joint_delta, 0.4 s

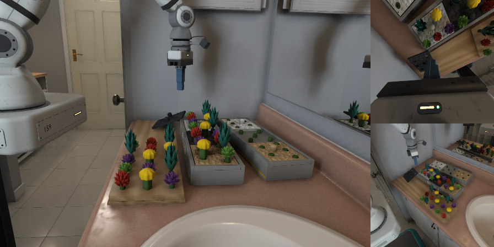R joints -31 26 111 0 42 48, 479 253 174, 0 0 -100, -30 -95 0, 0. Torso joints 554. Base. Camera 577 -630 302, -8 96 -28, 100 9 2

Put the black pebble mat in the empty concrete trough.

R398506593324341681550 B500500500
